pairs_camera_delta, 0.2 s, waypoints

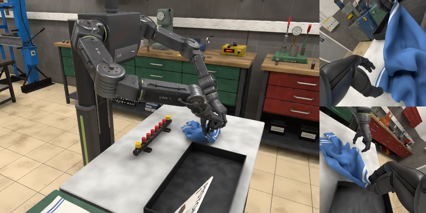R 193 104 985, -1 92 40, 85 -20 48, 1, tips 13 29 105, 21 42 105, 6 42 106, -8 36 47, -18 35 43. L 273 83 1190, -1 92 40, -58 -33 75, 50, tips 12 -8 104, 20 -70 105, 5 -71 105, -8 -34 55, -18 -33 50. Base. Camera 603, 1 -92 -40

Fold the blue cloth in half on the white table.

R: position x=+0 y=-1 z=+1 grip=-1 thumb thumb_x=+2 thumb_y=+17 thumb_z=-6 index index_x=-2 index_y=-7 index_z=-3 middle middle_x=-2 middle_y=-9 middle_z=-5 ring ring_x=+0 ring_y=-1 ring_z=+0 little little_x=+0 little_y=+0 little_z=+0 | L: position x=+0 y=+3 z=+1 rotation rx=+0.0 ry=+0.0 rz=-0.5 grip=+1 thumb thumb_x=+0 thumb_y=+0 thumb_z=+0 index index_x=+0 index_y=+0 index_z=+0 middle middle_x=+0 middle_y=+0 middle_z=+0 ring ring_x=+0 ring_y=+0 ring_z=+0 little little_x=+0 little_y=+0 little_z=-1 | base forward=+0 left=+0 turn_left=+0.0
